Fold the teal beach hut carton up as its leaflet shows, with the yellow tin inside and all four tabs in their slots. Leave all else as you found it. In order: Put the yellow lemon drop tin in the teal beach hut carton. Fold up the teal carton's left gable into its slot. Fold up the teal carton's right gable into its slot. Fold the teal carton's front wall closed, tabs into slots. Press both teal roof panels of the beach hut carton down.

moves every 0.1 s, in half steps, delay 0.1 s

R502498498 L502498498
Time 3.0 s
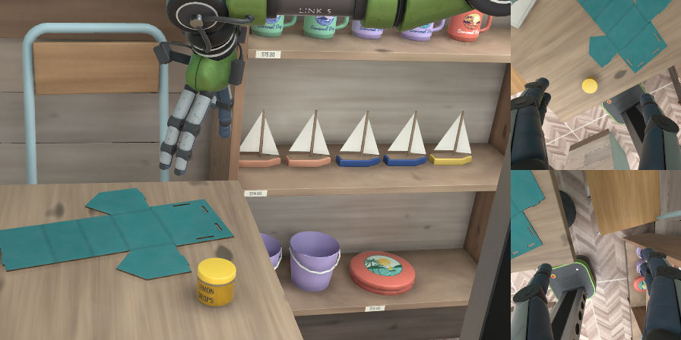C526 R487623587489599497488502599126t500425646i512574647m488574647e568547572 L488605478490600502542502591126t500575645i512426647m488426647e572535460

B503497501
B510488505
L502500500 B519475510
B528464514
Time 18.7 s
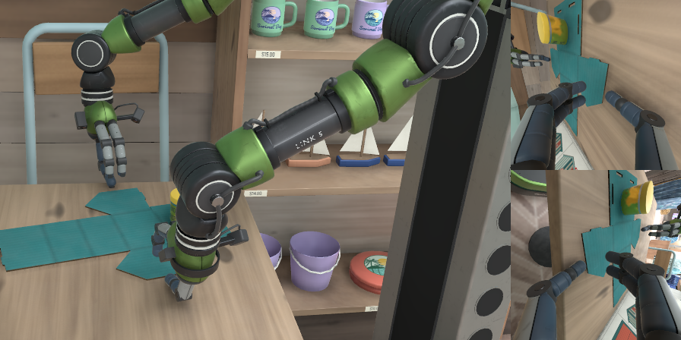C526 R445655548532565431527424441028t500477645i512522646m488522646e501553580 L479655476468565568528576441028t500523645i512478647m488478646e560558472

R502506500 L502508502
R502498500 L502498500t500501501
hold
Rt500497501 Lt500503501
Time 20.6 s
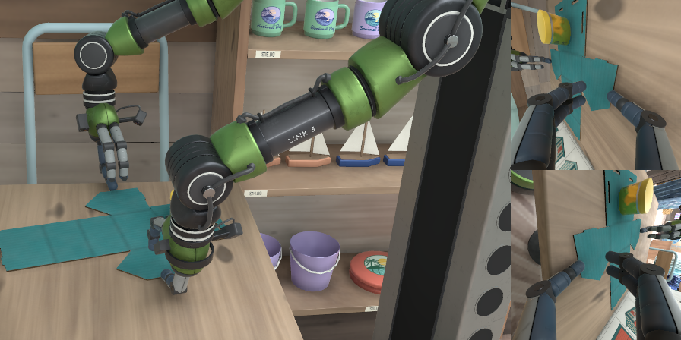C526 R446653544532566432528425440031t500474646i512522646m488522646e506555579 L477654480469566568528575440031t500526646i512478647m488478646e560558474

R508466494t500501500 L500466506t500499500
R507460490t500503499 L499462510t500497500
R509458485 L495458514
R511454481t500504499 L493454518502500502500t500495499
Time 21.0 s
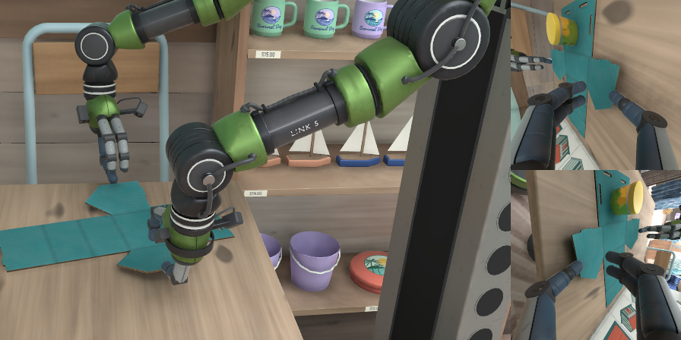C526 R447648544532567432528425440032t500473646i512522646m488522646e511557579 L476649481469567568528575440033t500528647i512478647m488478646e564559475

R515454475t500505499 L491454523t500494499
R516456471t500505499 L488454529t500493498
R518460467t500505499 L486456533t500493499
R518464467 L484460535
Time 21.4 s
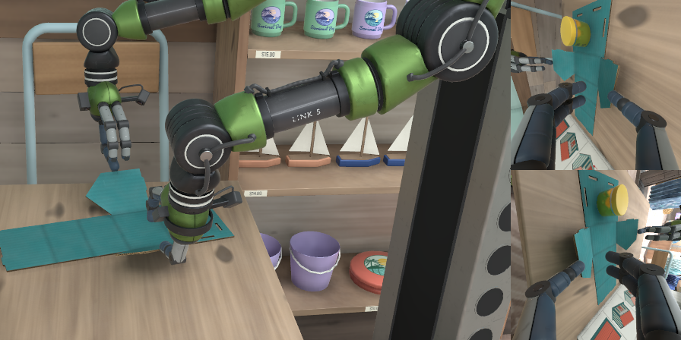C526 R448641540531567433529426439028t500477645i512522646m488522646e516559578 L475642484468566568528575440029t500524645i512478647m488478646e566560476

R514468471t500502500 L486466531t500497500
R507474488 L493472516t500499500
R498482508t500499501 L504480496t500501500
R488504531t500498501 L516502471t500503500
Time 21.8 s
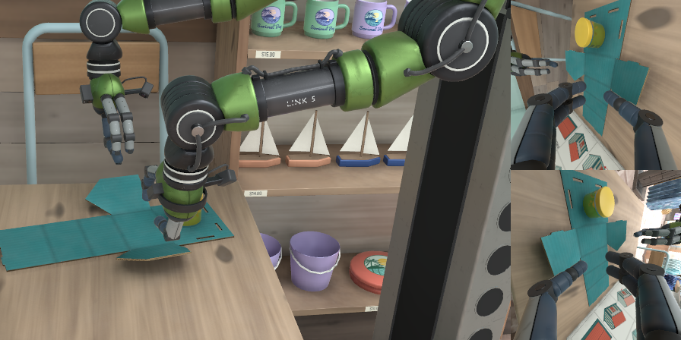C526 R450636537532566432528425440026t500479645i512522646m488522646e519560578 L473636488468566568528575440025t500520645i512478647m488478646e567560477

R480532547 L525528453
R479558551t500498500 L525558449
R480576547 L524576453
R488584533 L516586467
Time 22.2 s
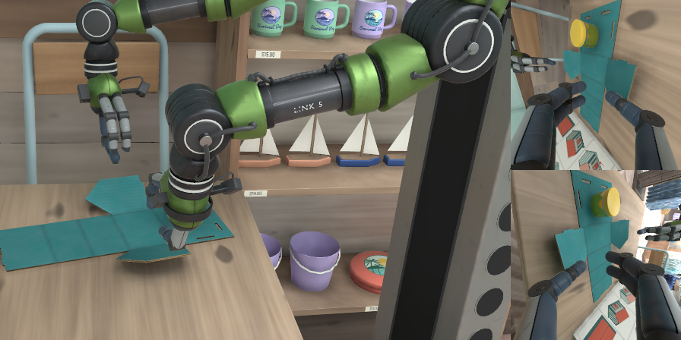C526 R447641543532566432528425440028t500477646i512522646m488522646e512558579 L476641482468565569527576440028t500523645i512478647m488478646e566560475

R493580518 L511582481
R500556508 L506558492
R502530502 L506532498
hold
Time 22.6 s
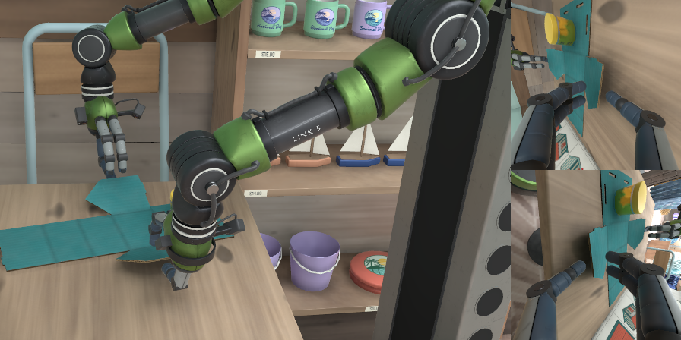C526 R445653546532566432528424441029t500476645i512522646m488522646e504554579 L477653478468565569527576441028t500523645i512478647m488478646e560558473

hold
hold
hold
R505498490500494498500t500505500i500495500m500495500 L494498508500504498500t500496500i500505500m500505500
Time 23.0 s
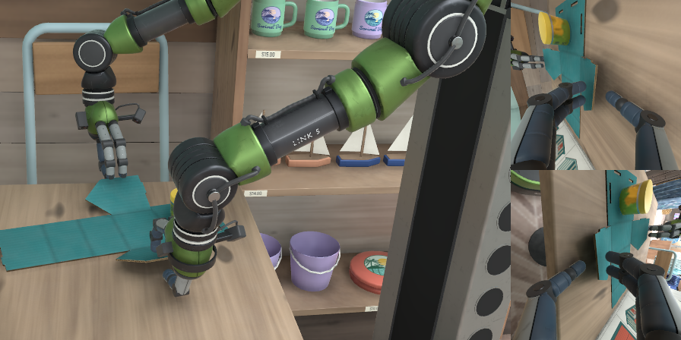C526 R446654546532566432528425440029t500476645i512522646m488522646e504554579 L478654478468566568527575440028t500523645i512478647m488478646e561558473

R509498481502490496500 L491498519502510496500
R511494473504486494500t500505500 L487494525502514494500i500505500
R513490473506486494500t500505500i500495500m500495500 L487490525502516492500t500496500i500505500m500505500
R511484475508486494500t500505500i500495500m500495500 L489484523499514490500t500496500i500505500m500505500
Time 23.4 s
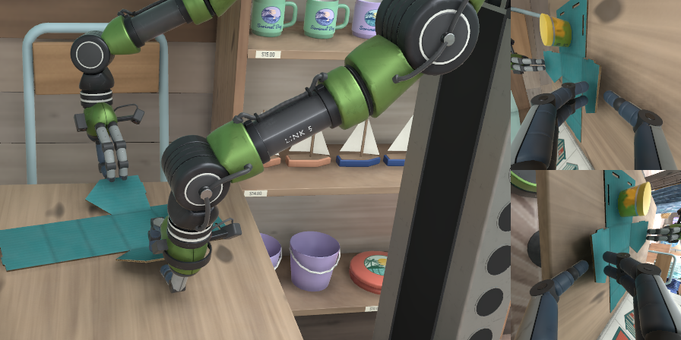C526 R447654544537566434529425441019t500481645i512518646m488518646e501553577 L476654481473566570526575440020t500519645i512483647m488483646e556556473

R511478479510488493500t500505500i500495500m500495500 L491478519499512488500t500496500i500505500
R509474481512490495500t500505500i500495500m500495500 L493474518497508486500t500496500i500505500m500505500
R511470479516494495500t500505500i500495500m500495500 L491470519493506484500t500496500i500505500m500505500
R513468475520498499500t500505500i500495500m500495500 L491470523489504485500t500496500i500505500m500505500
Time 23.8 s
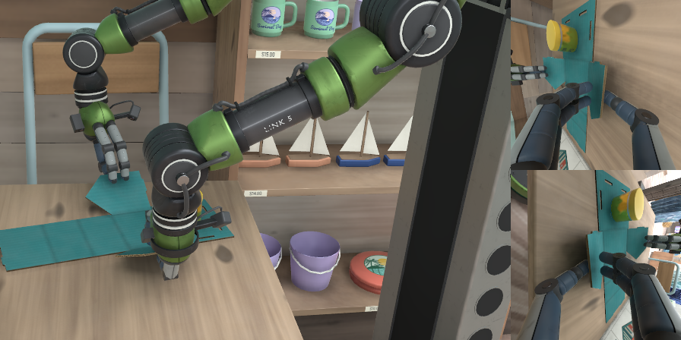C526 R448651541543568441531427439008t500487646i512512647m488512647e502553575 L474651484482568571527573437010t500515645i512488647m488488647e551555473

R514466471524500503500t500499500i500495500m500495500 L488468529483500483500t500501500i500506500m500505500
R518468465528502506500t500498500i500495500m500495500 L486468535477498483500i500506500m500505500
R522470459530504508500t500504498i500498499m500498499 L482468541471496482500t500499500i500501500m500501500
R524474455533506512500t500515494i500492496m500492496 L482472545469494482500t500490497i500505497m500505498
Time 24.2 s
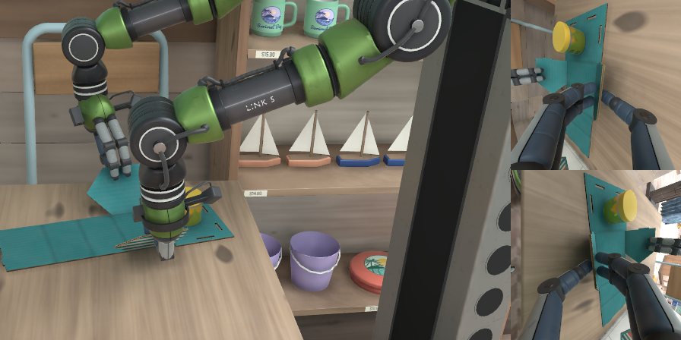C526 R450646536542576451532437430002t500487646i512506647m488506647e509556572 L472646488488576564534564431004t500515645i512494647m488493647e549554477

R524478453535508512500t500526486i500485491m500485491 L480476547467494482500t500479491i500512493m500512493
R524484453533508514500t500530481i500478487m500478487 L480484547469492482500t500472483i500520488m500520488
R522488457531506512500t500528482 L480488545471494486500t500473483i500522487m500521488
R518494469521504509500t500527484i500477487m500477487 L488494533479494489500i500523487m500521488
